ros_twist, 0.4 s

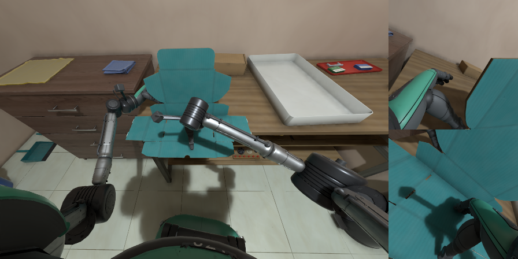R 448 81 842, -9 -1 -100, 99 13 -9, 96, tips 15 -12 123, 21 106 124, 4 106 125, -13 107 122, -28 104 102. L 630 247 894, 33 -88 -34, -94 -28 -19, 96, tips 8 13 122, 21 -106 124, 4 -106 125, -13 -107 122, -28 -104 102. Base. Head 9 43. Camera 142 12 1266, 62 12 -78, 16 -99 -3

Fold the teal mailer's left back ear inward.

right_twist: {linear: {x: 0.000, y: 0.000, z: 0.000}, angular: {x: 0.00, y: 0.00, z: 0.00}}
right_gripper: {position: 0.096}
right_thumb: {thumb_x: 0.000, thumb_y: 0.000, thumb_z: 0.000}
right_index: {index_x: 0.000, index_y: 0.000, index_z: 0.000}
right_middle: {middle_x: 0.000, middle_y: 0.000, middle_z: 0.000}
right_ring: {ring_x: 0.000, ring_y: 0.000, ring_z: 0.000}
right_little: {little_x: 0.000, little_y: 0.000, little_z: 0.000}
left_twist: {linear: {x: 0.034, y: 0.131, z: -0.042}, angular: {x: -0.08, y: -0.01, z: -0.02}}
left_gripper: {position: 0.096}
left_thumb: {thumb_x: 0.022, thumb_y: -0.002, thumb_z: 0.003}
left_index: {index_x: 0.000, index_y: 0.000, index_z: 0.000}
left_middle: {middle_x: 0.000, middle_y: 0.000, middle_z: 0.000}
left_ring: {ring_x: 0.000, ring_y: 0.000, ring_z: 0.000}
left_little: {little_x: 0.000, little_y: 0.000, little_z: 0.000}
cmd_vel: {linear: {x: 0.000, y: 0.000}, angular: {z: 0.000}}
head: {pan: 0.00, tilt: 0.00}
